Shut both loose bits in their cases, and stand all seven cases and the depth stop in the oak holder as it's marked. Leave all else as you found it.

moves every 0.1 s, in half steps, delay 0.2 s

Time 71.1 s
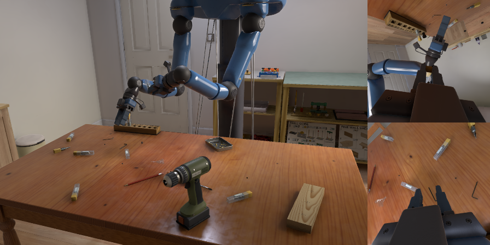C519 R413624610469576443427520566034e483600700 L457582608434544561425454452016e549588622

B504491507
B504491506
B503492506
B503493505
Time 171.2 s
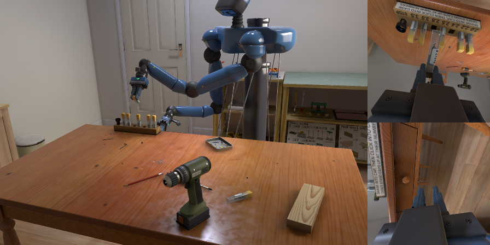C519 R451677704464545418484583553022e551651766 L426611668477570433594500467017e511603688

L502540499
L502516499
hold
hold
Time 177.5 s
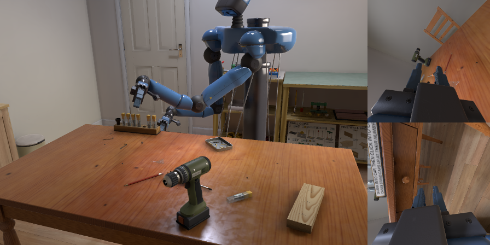C519 R451677704464545418484583553022e551651766 L447590578504524403450585519034e515612651

L563518390521466564500
L567522392521464564500
L568522394521460567500
L570522397521458567500
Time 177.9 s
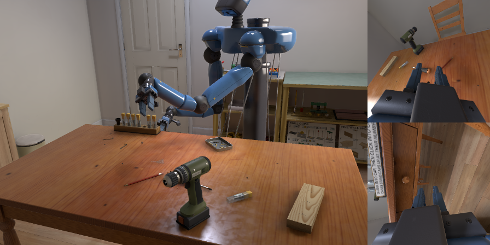C519 R451677704464545418484583553022e551651766 L462594553511544411412546511034e518608635

L574526399520456565500
L577530405521454564500
L579534411521452564500
L579534415521452564500
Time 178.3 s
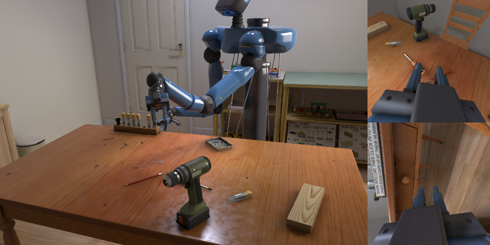C519 R451677704464545418484583553022e551651766 L478600531513563423402498482034e525604618

L580540421525452562500
L579542427527450561500
L578544432527450561500
L578546439527450561500
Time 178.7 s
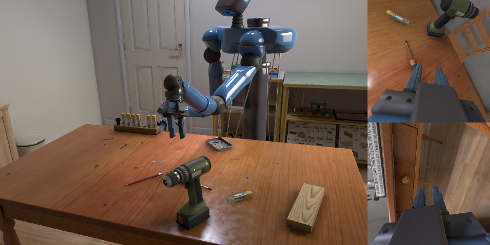C519 R451677704464545418484583553022e551651766 L496609514504580440426462444034e537601603

L578548447528452560500
L576548452530454559500
L577548457533454560500
L575548462533456560500
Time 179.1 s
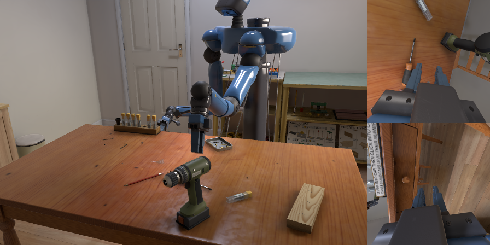C519 R451677704464545418484583553022e551651766 L513620501484588456474453415034e554601593

L574546468532458563500
L574544470532460563500
L570538475529466557500
L561532481526472552500
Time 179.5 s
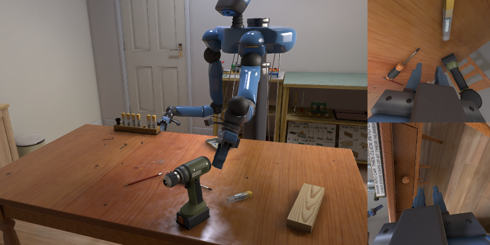C519 R451677704464545418484583553022e551651766 L530630494455584468522476406034e572603588

L545520488517480539500
L526510493510488524500
L511504498505494511500
hold
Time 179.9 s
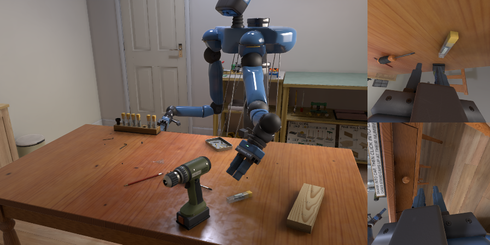C519 R451677704464545418484583553022e551651766 L540635491436571470541499409034e583605587

hold
hold
hold
B496505500
B488513501
